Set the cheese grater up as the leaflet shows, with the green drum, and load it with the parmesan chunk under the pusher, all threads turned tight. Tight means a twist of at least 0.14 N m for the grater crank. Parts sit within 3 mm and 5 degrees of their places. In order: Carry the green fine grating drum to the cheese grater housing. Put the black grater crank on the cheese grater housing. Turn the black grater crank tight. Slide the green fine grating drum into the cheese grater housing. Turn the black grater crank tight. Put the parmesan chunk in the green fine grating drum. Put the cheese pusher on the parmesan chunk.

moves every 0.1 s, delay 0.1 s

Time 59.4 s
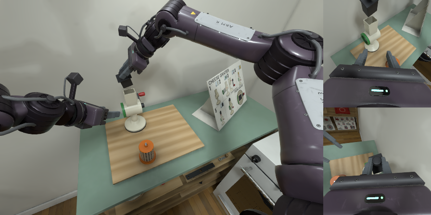C542 R459563374430571512483468593026e568526318 L455581337529564571593500462056e378535239

hold
hold
hold
hold
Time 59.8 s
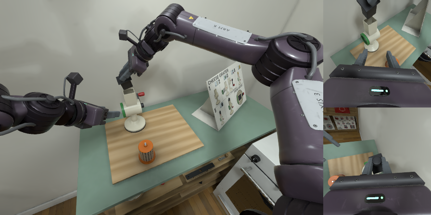C542 R459565374430570512483468593026e567527318 L454581337529564571593500462056e377535239

hold
hold
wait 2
R502500499 L502499499
R503500499
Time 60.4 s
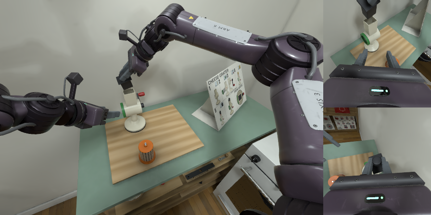C542 R459566374430571512483468593026e567527318 L455581337529564571593500462056e377535239

hold
hold
L501500499
hold
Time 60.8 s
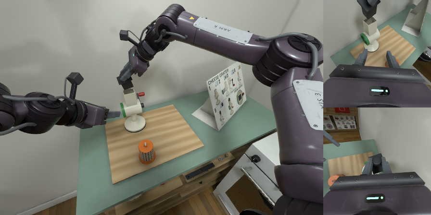C542 R459566374430571512483468593026e568527318 L455581337529564571593500462056e377535240

R500502499
R501507499
R501509499499500500500 L501499499
R501508499
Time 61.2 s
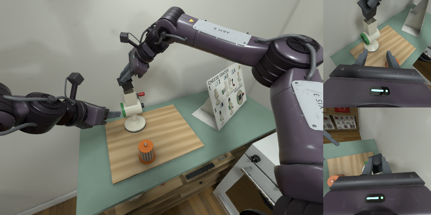C542 R459568374430571512483468593026e568528319 L455581337529564571593500462056e378535240

R501507498
R500505497
R499502495500500501500
R498501493498500501500
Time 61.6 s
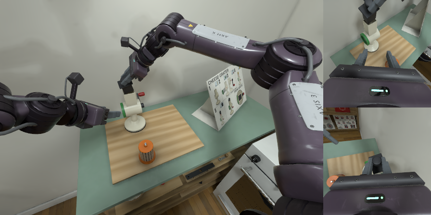C542 R459571374430571511483469594026e568529319 L455581337529565571593500462056e378535240

R500501497494501502500
R501501502490501503500
R502503505486501504500
R502505506484501504500
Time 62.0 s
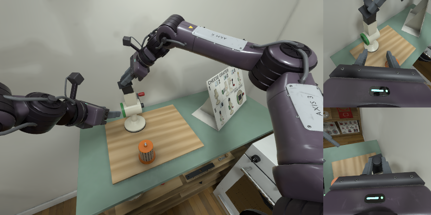C542 R459571374428569505486479597026e568531320 L455581337529565571593500462056e377535240

R502506506485501504500
R502507505488501503500
R502509504492500502500
R502510503496500501500
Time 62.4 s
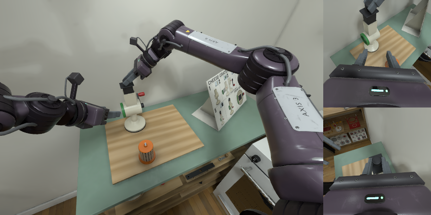C542 R460575378424565492488498599026e563534321 L455581337529565571593500462056e377535240

R502510501498500501500
R502509499
hold
R501500499
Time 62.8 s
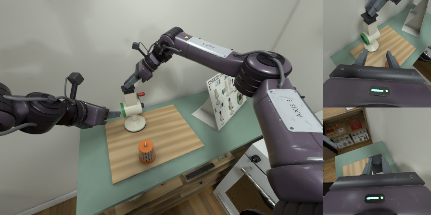C542 R460579379424564490487501599026e562537322 L455581337529564571593500462056e378535240

hold
hold
R501500498500500500526
hold
hold
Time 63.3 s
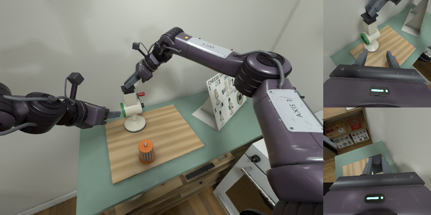C542 R460579379424564490487501599026e562537322 L455581337529564571593500462056e378535240

hold
hold
hold
R501498499
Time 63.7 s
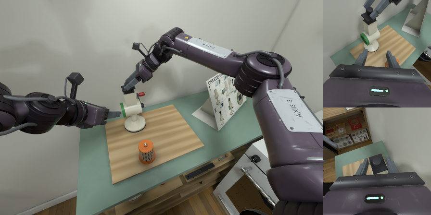C542 R460579379424564490487501599052e562537322 L455581337529565571593500462056e378535240

R505492499
R512484500500501500500
R524482504500505500500
R537486509500510500500
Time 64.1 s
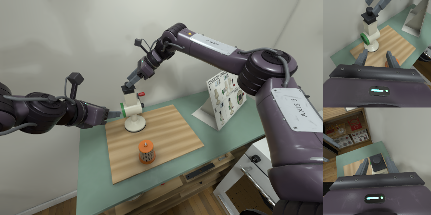C542 R464575379424564491489501599052e564536322 L455581337529564571593500462056e378535240

R547496514500516500500
R552506518500521500500
R553512519500522499500
R552512519500522499500
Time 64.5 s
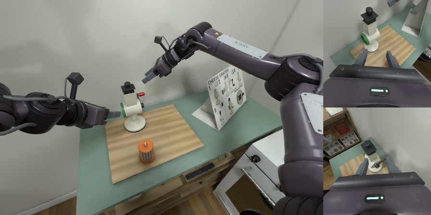C542 R484575387424564511515501599052e581538318 L455581337529564571593500462056e377535240

R548510518500521500500
R543509515501519500500
R534507511501515499500
R525505508500511499500
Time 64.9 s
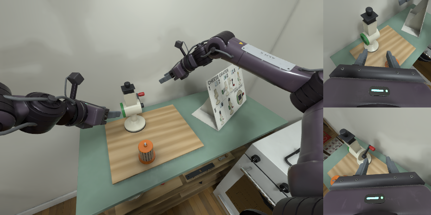C542 R504580395431564534544500590052e596543311 L455581337529565571593500462056e377535240

R517503505500507500500
R511502503500505500500
R505500501
hold
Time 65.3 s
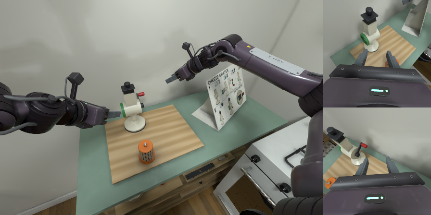C542 R511581397435565540553500585052e600545308 L455581337529565571593500462056e377535240

hold
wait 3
R498499498
hold
hold
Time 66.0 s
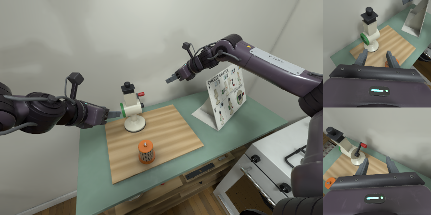C542 R511581397435565540553500585052e600545308 L455581337529565571593500462056e377535240

hold
hold
hold
hold
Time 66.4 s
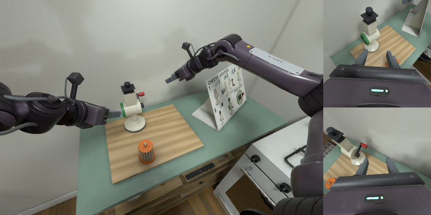C542 R511581397435565540553500585052e600545308 L455581337529565571593500462056e377535240

hold
hold
hold
hold
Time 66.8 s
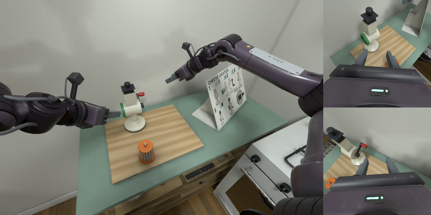C542 R511581397435565540553500585052e600545308 L455581337529565571593500462056e377535240

done
